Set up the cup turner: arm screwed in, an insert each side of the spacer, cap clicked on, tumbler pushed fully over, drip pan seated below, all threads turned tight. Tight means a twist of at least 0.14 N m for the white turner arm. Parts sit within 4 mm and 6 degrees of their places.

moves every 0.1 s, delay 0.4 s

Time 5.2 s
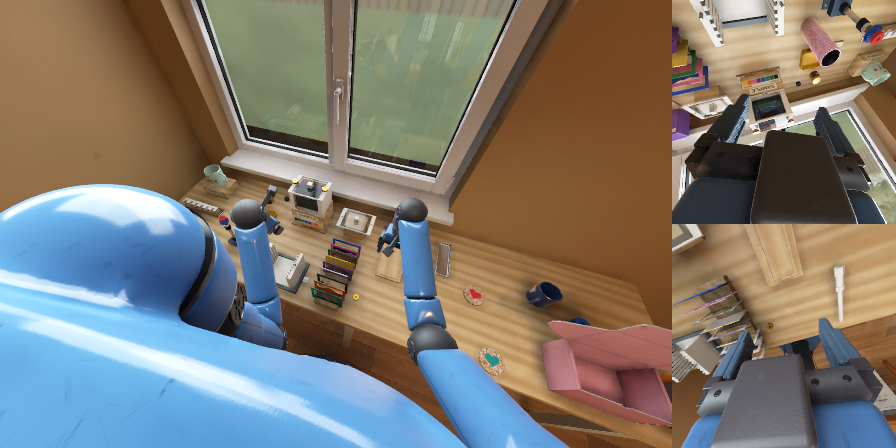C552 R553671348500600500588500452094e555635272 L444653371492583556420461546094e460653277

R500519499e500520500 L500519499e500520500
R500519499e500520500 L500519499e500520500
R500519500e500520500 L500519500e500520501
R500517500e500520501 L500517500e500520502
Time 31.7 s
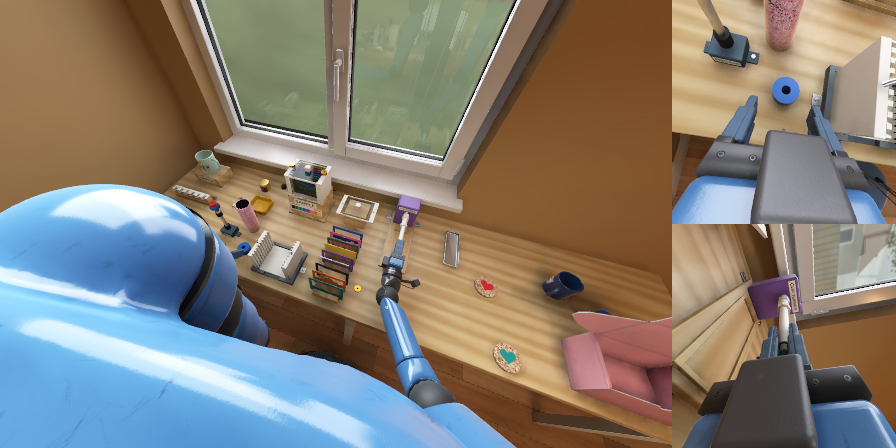C552 R566686371535500594510401496015e553650246 L400693366521575562595500468072e449653279

R501500500
hold
hold
hold
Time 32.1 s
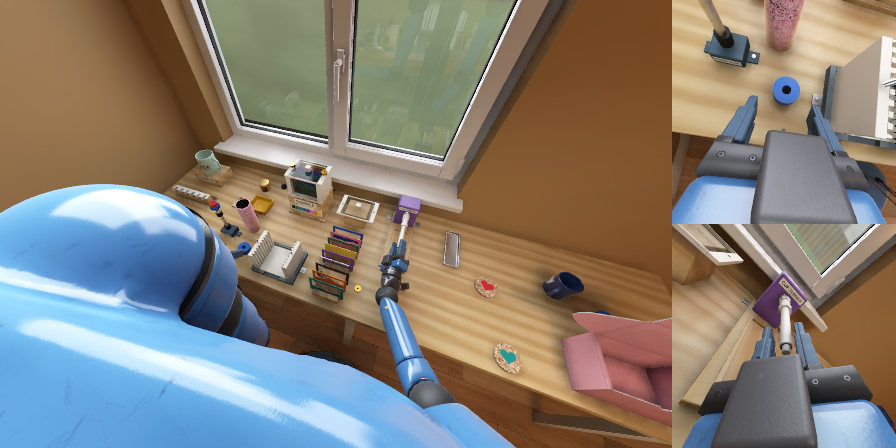C552 R565686371535501594553418481030e553650245 L400693366521575562595500468072e449653279

R500500500492500478500
R500500500484500456500
R500499500481500450500
R500499499481500449500
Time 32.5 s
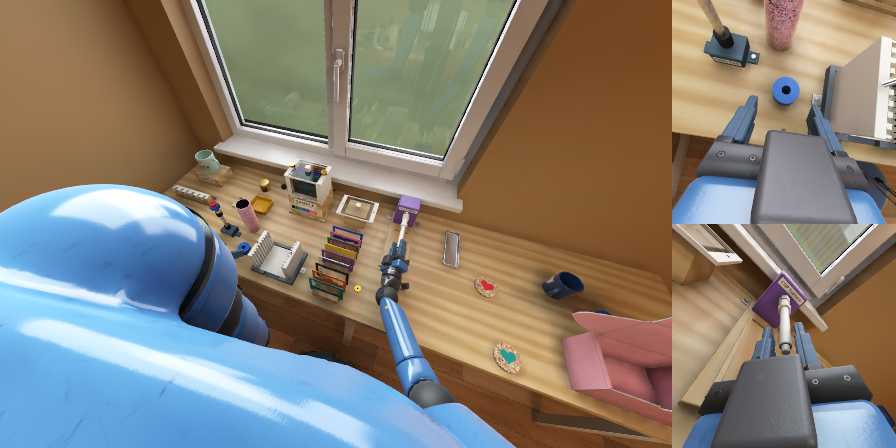C552 R565687371535501594553418481030e553650245 L400693366521575562595500468072e449653279

R500500499481499449500
R500500500481499449500
R500500500481500449500
R500500500481500449500
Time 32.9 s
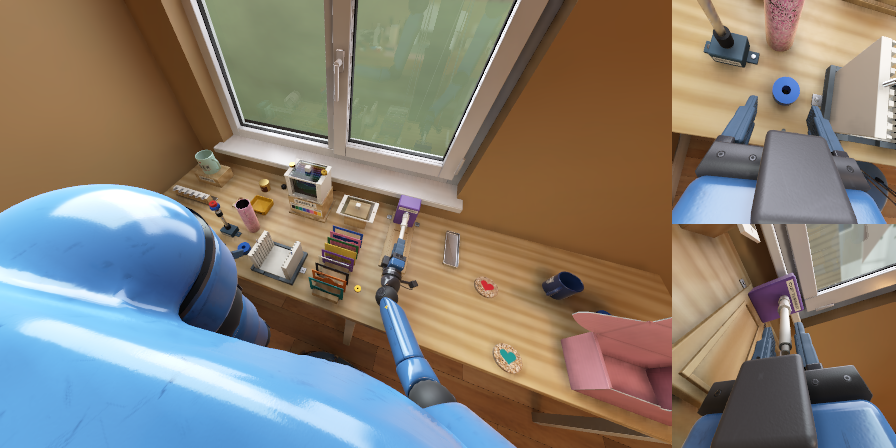C552 R565686372535501594505400499030e553650246 L400693366521575562595500468072e449653279

R500499500481500449500
R500499500481500448500
R500500500481499449500
R500500500481499449500
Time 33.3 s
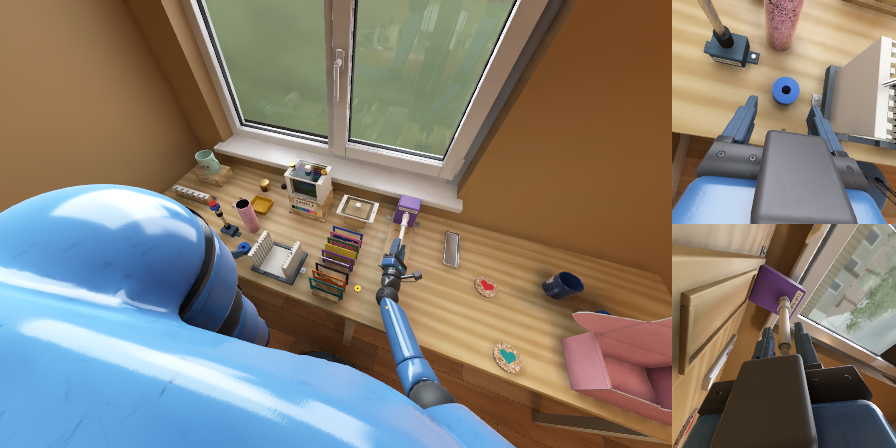C552 R565687371534501594434430525030e553650245 L400693366521575562595500468072e449653279

R500500500481500449500
R500499500481500449500
R500499500481499449500
R500500499481499449470
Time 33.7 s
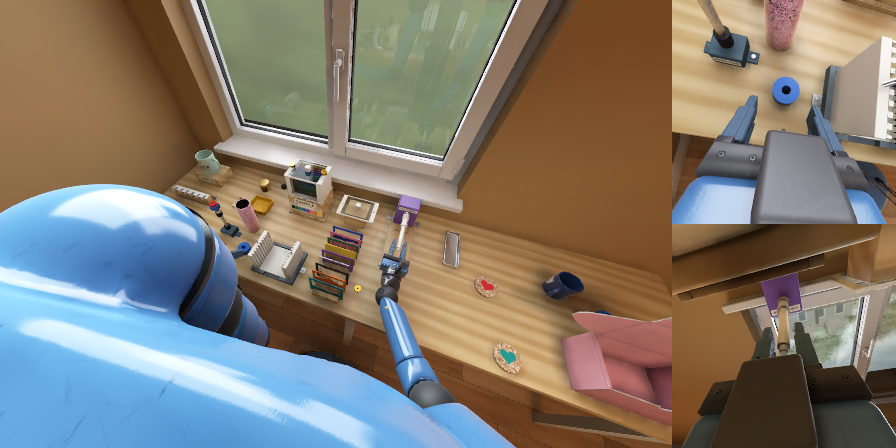C552 R565686371534501594406506534030e553650245 L400693366521575562595500468072e449653279

R500500499481500449500
R500500500481500449500
R500500500481499449500
R500500500484499456500
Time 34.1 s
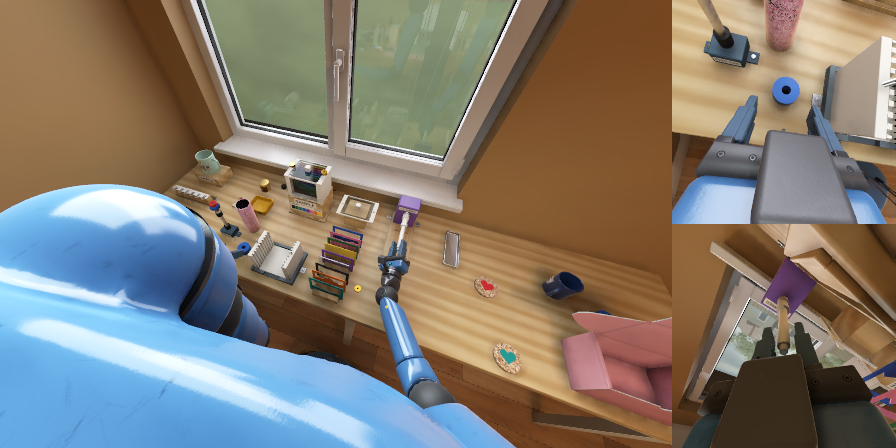C552 R565686371534501594441578521030e553650245 L400693366521575562595500468072e449653279

R500500500497500492500
R500500500511500531500
R500500500518500548500
R500500500519500551500
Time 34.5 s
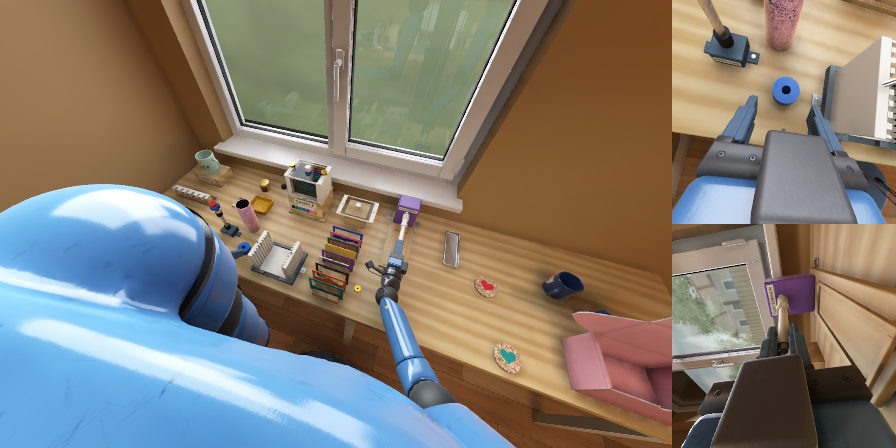C552 R565686371535501594514599494016e553650245 L400693366521575562595500468072e449653279

R500500500519500552500
R500501500519501551500
R500501500518501551500
R500501500518500551500
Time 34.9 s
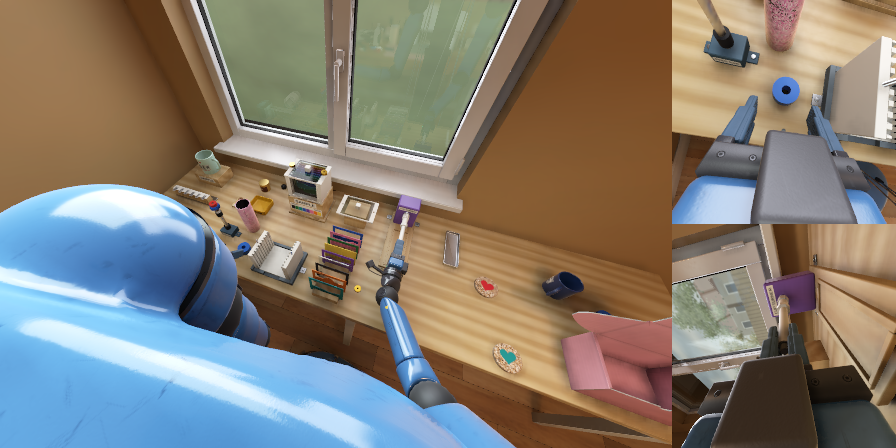C552 R565686371534500594489599504015e553650245 L400693366521575562595500468072e449653279

R500501500519500552500
R499501500519500552500
R499501500518500551500
R499501500518500551500
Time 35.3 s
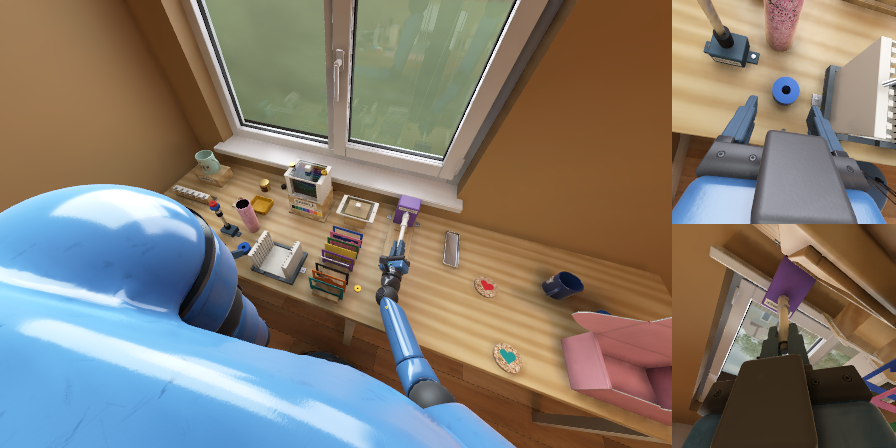C552 R565686372534500594424558528015e553650246 L400693366521575562595500468072e449653280

R499501500519500552500
R499501500519500552500
R499501500518500551500
R499501500518500551500
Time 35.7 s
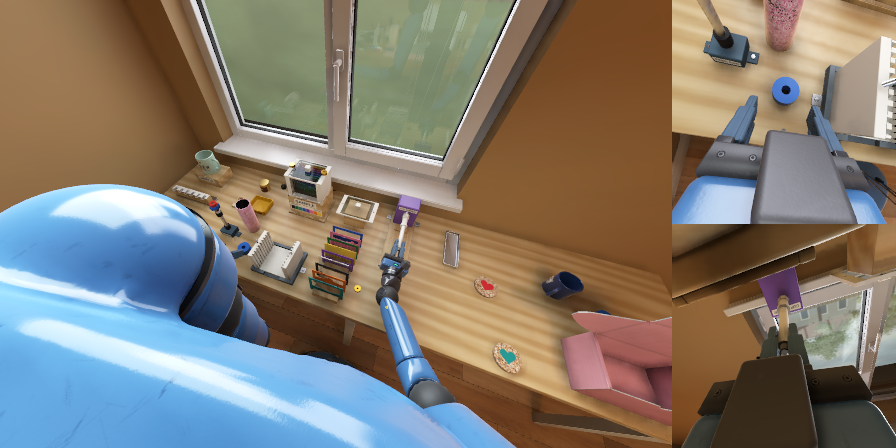C552 R565686372534500594408479534015e553650246 L400693366521575562595500468072e449653280

R498501500518500551500
R498501500518500552515
R498500500519500552500
R498500500517500548500
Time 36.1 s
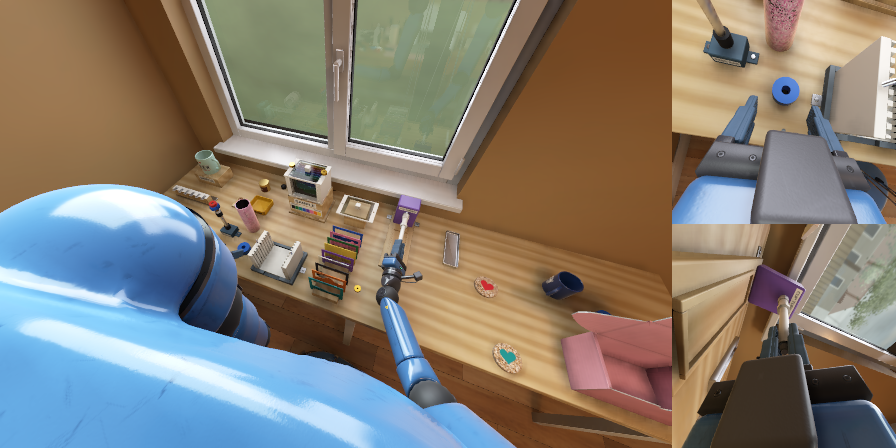C552 R566686372534500594453413517015e553650246 L400693366521575562595500468072e449653279

R498500500510500530500
hold
hold
R501500500500500500500
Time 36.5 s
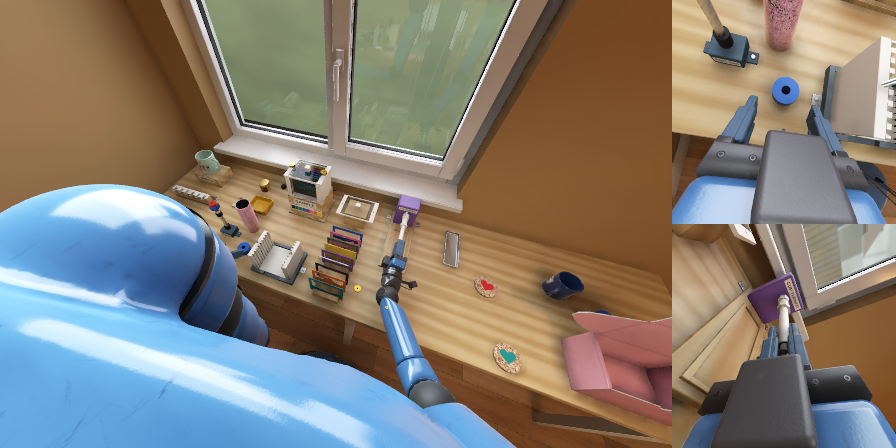C552 R565686371535500594529405489015e553650246 L400693366521575562595500468072e449653279

hold
hold
hold
hold
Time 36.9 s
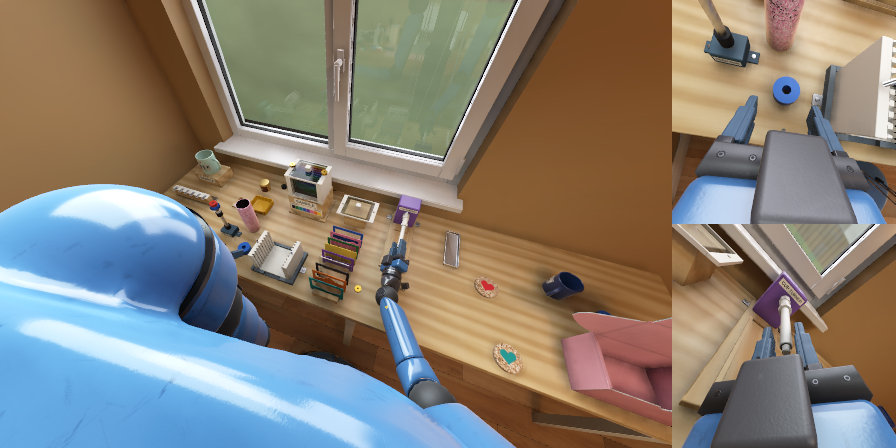C552 R565686371534501594553417481030e553650245 L400693366521575562595500468072e449653279

R500499499492500478500
R500499499484500457500
R500500500482500450500
R500500500481500449500
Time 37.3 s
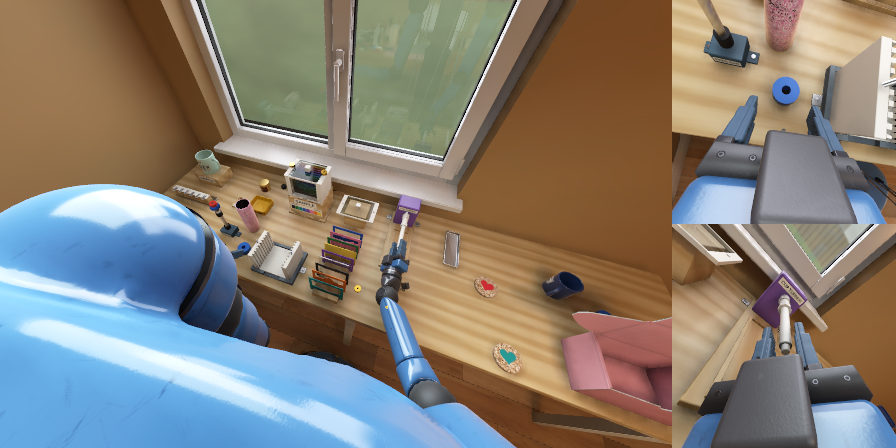C552 R565687371534501594553417481030e553650246 L400693366521575562595500468072e449653279

R500500500481500448500
R499500500481499449500
R500499500481500449500
R500500500481500449500
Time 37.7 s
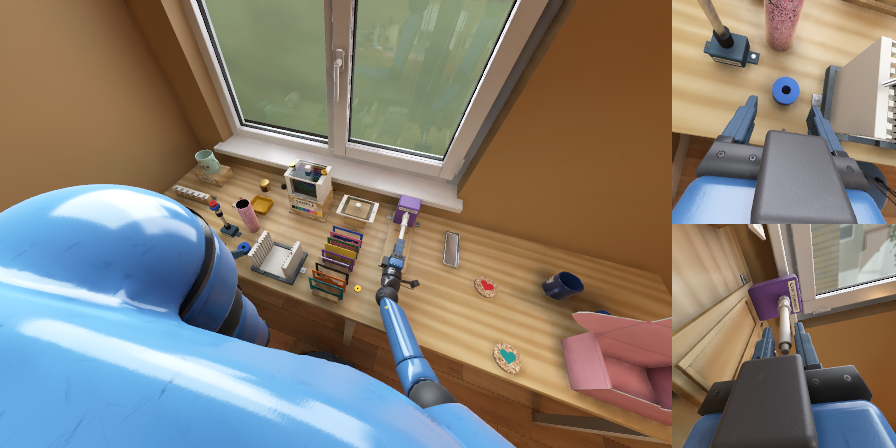C552 R565686371535500594495400502030e553650246 L400693366521575562595500468072e449653279

R500500500481499449500
R500500500481499449500
R500500499481500449500
R500499500481500449500
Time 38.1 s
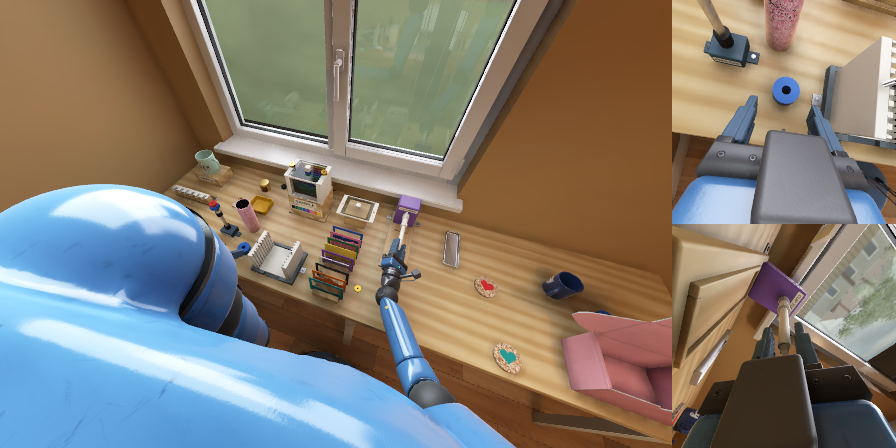C552 R565686371535500594427437527030e553650245 L400693366521575562595500468072e449653279

R500499500481500449500
R500499500481499449500
R500500500481499449500
R500500500481500448470
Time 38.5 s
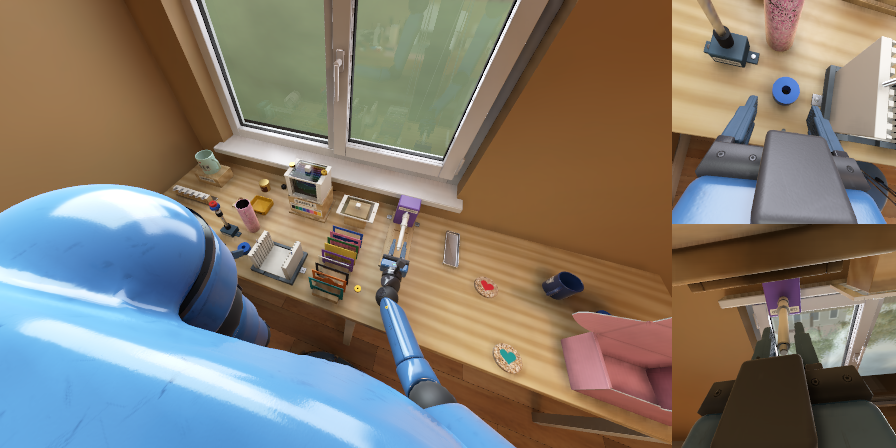C552 R565687371534501594406505534030e553650245 L400693366521575562595500468072e449653279

R500499500481500449500
R500500500481499449500
R500500499481499449500
R500500499484500456500
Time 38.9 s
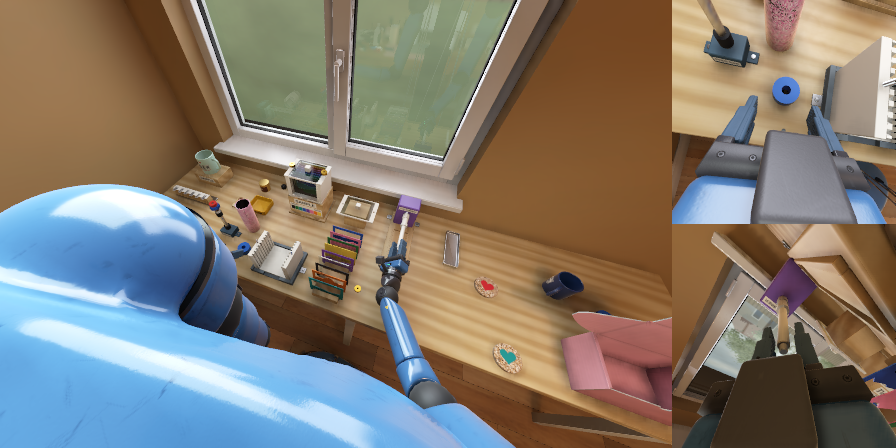C552 R565687371534501594441578521030e553650245 L400693366521575562595500468072e449653279

R500500500497500491500
R500500500510500528500
R500500500516500545500
R500500500518500548500
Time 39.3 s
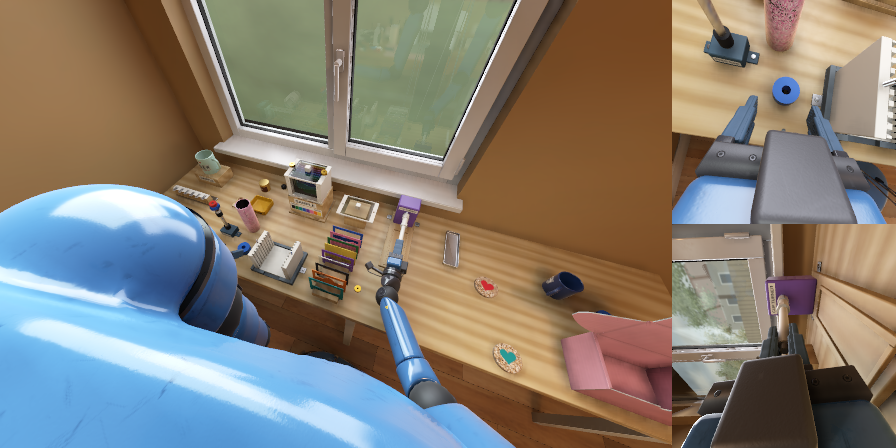C552 R565686371534501594522597491016e553650245 L400693366521575562595500468072e449653279

R500500500518500549500
R500500500517500549500
R500501500517500548500
R500501500517500548500
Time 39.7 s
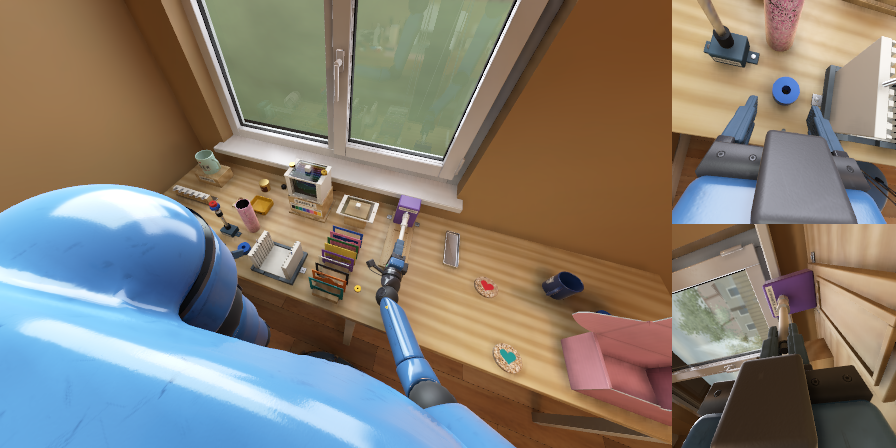C552 R565686371534500594483598506015e553650245 L400693366521575562595500468072e449653279

R500501500517500548500
R500501500517500548500
R499501500517500549500
R499501500517500549500
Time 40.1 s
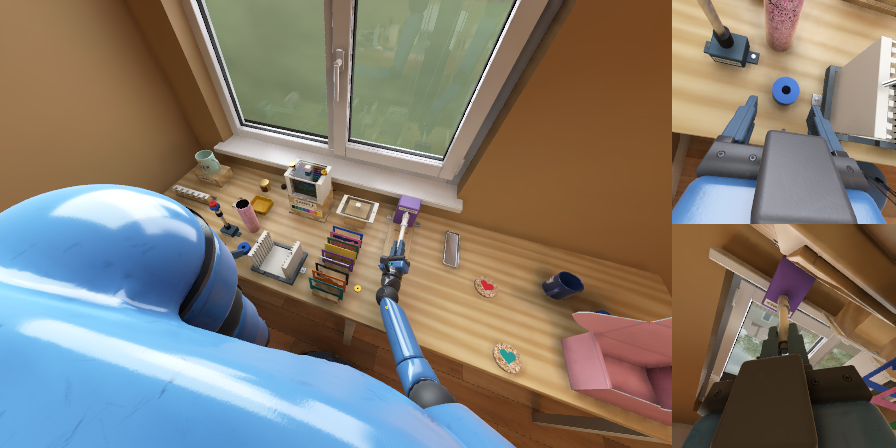C552 R565686372534500594428564526015e553650246 L400693366521575562595500468072e449653279

R499501500517500549500
R499501500517500548500
R499501500517500548500
R499501500517500549500
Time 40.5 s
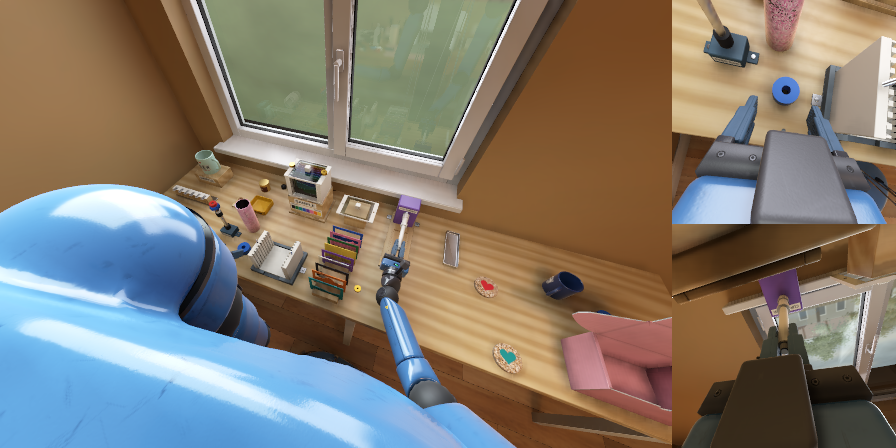C552 R565686372534500594408482534015e553650246 L400693366521575562595500468072e449653279

R499501500517500549500
R498501500517500548500
R498501500517500548500
R498500500517500547500
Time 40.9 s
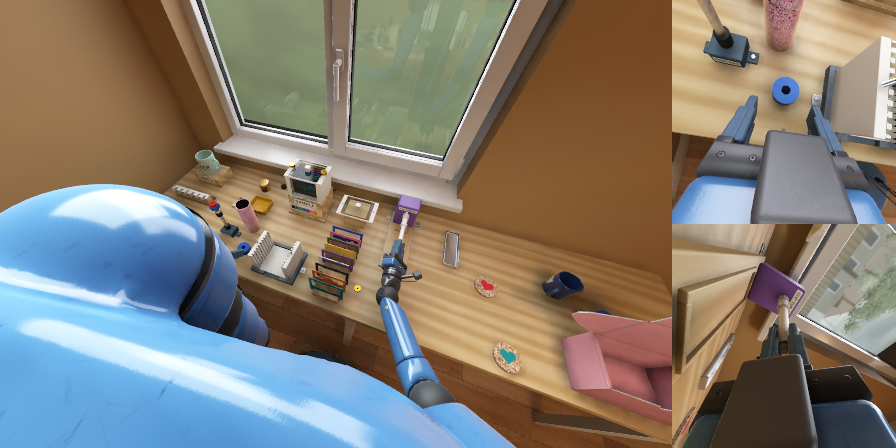C552 R566686372535500594447418520015e553650246 L400693366521575562595500468072e449653279

R498500500514500539500
R498500499510500529500
R498500499506500518500
R498500499503500510500
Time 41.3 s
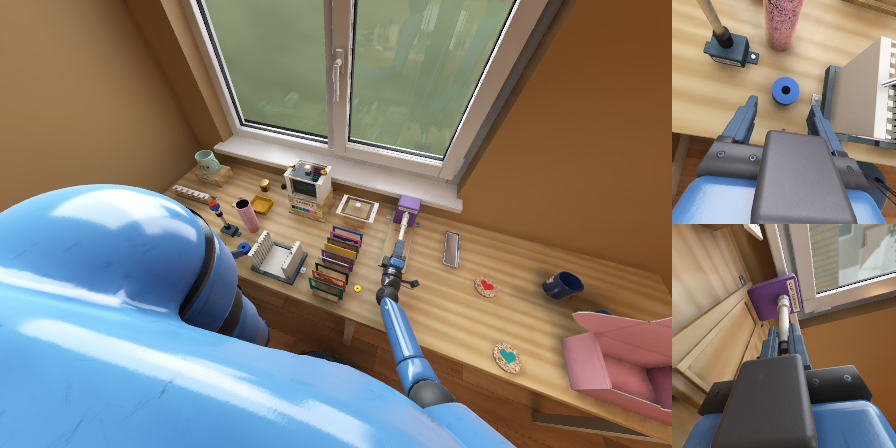C552 R565686371535500594517402494015e553650246 L400693366521575562595500468072e449653279

hold
hold
R500499500500500500500
hold
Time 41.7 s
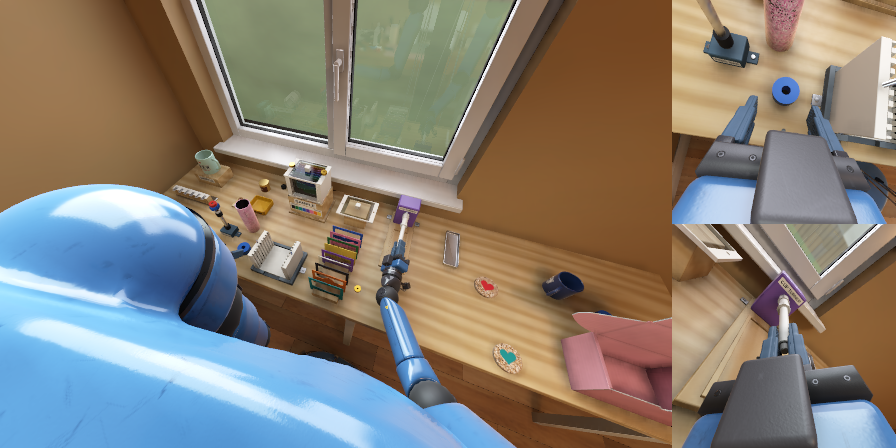C552 R566686371535500594550416481015e553650245 L400693366521575562595500468072e449653279

hold
hold
R499500500500500500525
hold
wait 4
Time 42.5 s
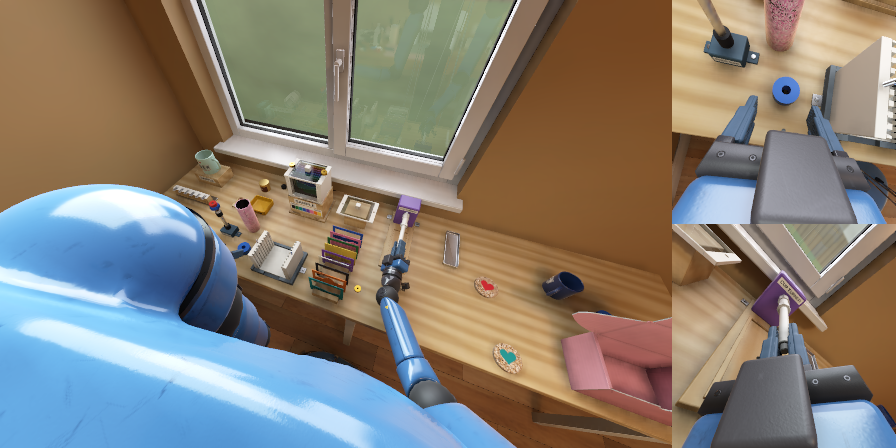C552 R566686371535500594553418480015e553650246 L400693366521575562595500468072e449653279

R501499499
hold
hold
hold
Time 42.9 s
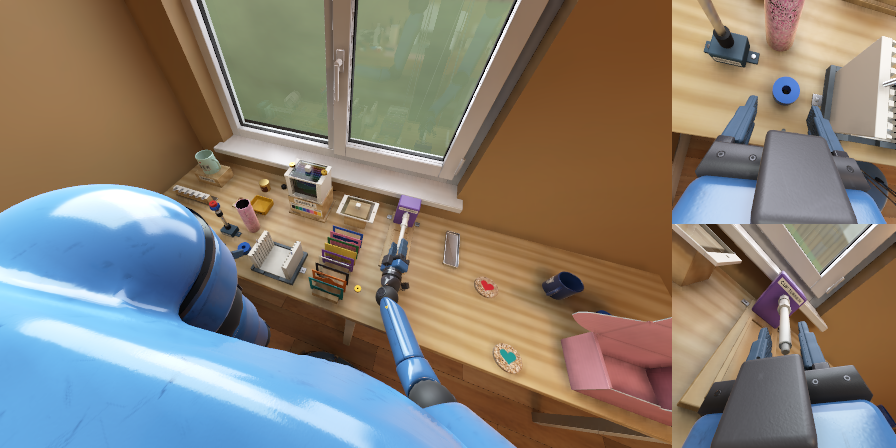C552 R566686372535500594553418481040e553650246 L400693366521575562595500468072e449653279

R499500500492500479490
R498500500484500458500
R499500500481500450500
R500500500481500449500
R500500500481499449467
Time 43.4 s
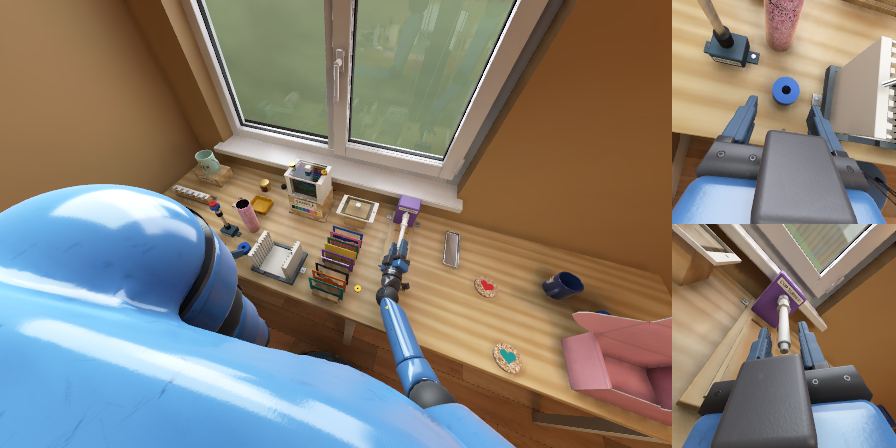C552 R566686371535500594553418481040e553650245 L400693366521575562595500468072e449653279

R500500500481499450500
R500500500481500450500
R499500500484500456500
R499500500496500489500
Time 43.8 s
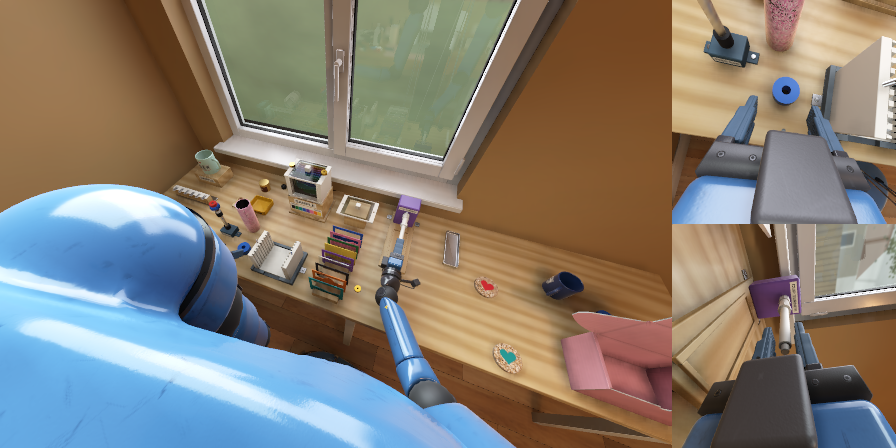C552 R565687371535501594486401506030e553650246 L400693366521575562595500468072e449653279

R499500500509500524500
R499500500515500539500
R499500500516500543500
R499500500516500544500
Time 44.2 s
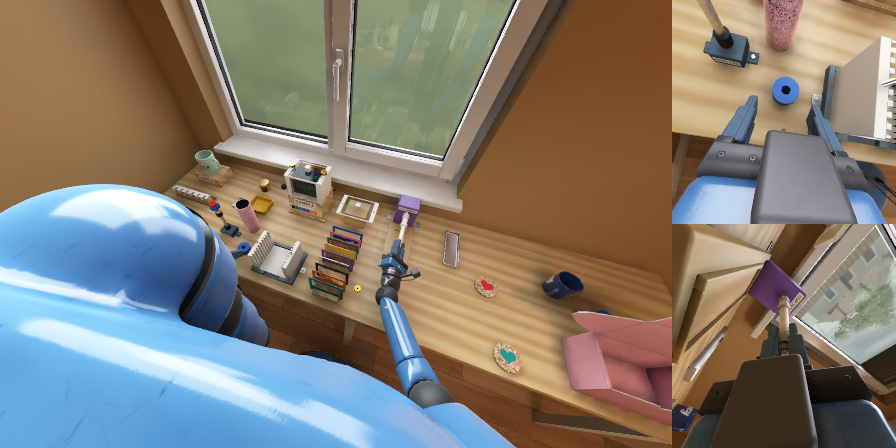C552 R565686371535500594425440528015e553650246 L400693366521575562595500468072e449653279

R499500500516500544500
R500500500516500544500
R500500499515501542500
R501501499513501536500
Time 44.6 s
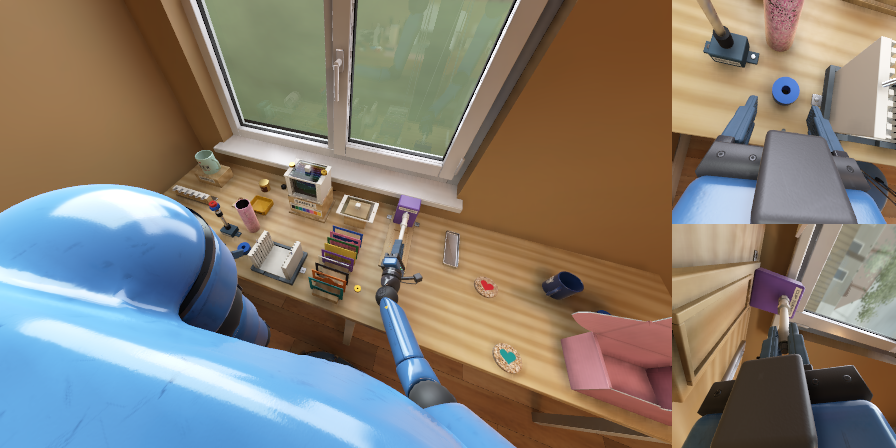C552 R565686371535500594454413517015e553650246 L400693366521575562595500468072e449653279

R501501499510500529500
R501501499506500519500
R500502499503500511500
hold
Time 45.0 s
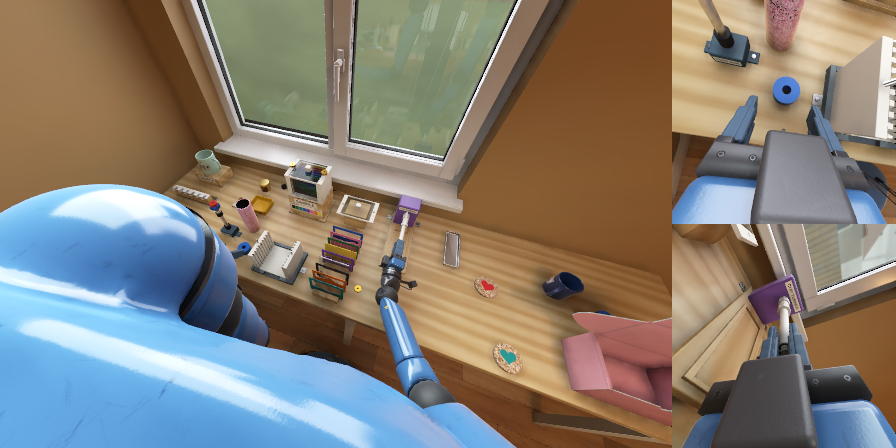C552 R565686372535500594525404491016e553650246 L400693366521575562595500468072e449653279

R500501499500500502500
hold
hold
R500501499500500500525
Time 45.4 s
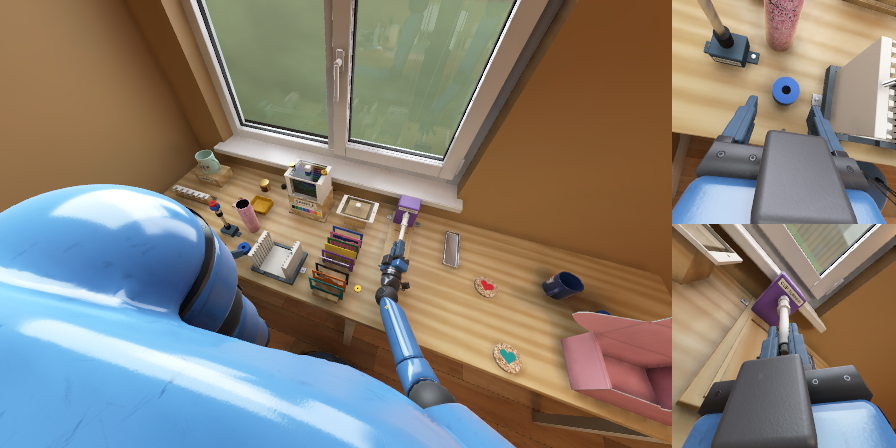C552 R565686371535500594553417481016e553650245 L400693366521575562595500468072e449653279

hold
hold
hold
hold
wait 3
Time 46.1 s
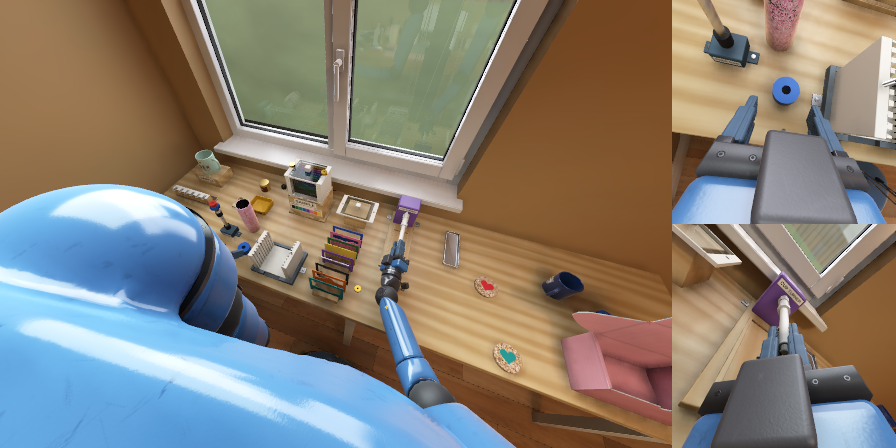C552 R565686371535500594554418480019e553650246 L400693366521575562595500468072e449653279

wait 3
R490493500
R481486499499500500504
R480483499498502502500
R486482501496503505500
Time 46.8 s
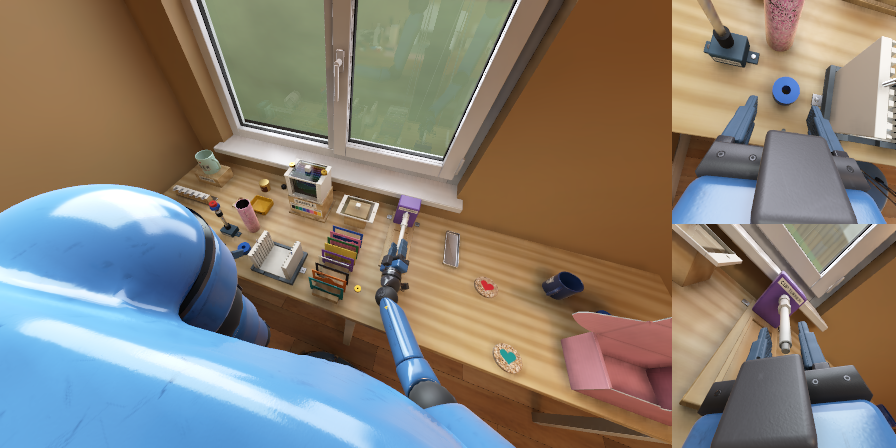C552 R565686371535500594554418480040e553650245 L400693366521575562595500468072e449653279

R498484504493504509500
R510486508491505513500
R518487511490508516500
R521488513488510519500
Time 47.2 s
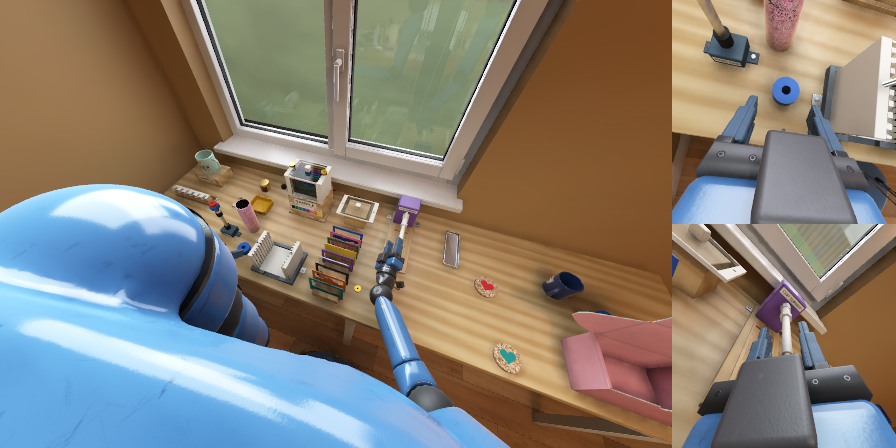C552 R559682371536502593555418481044e551650243 L400693366521575562595500468072e449653279

R523493517488512524500
R524499520488515528500
R520504519489513533500
R513507515492508536500
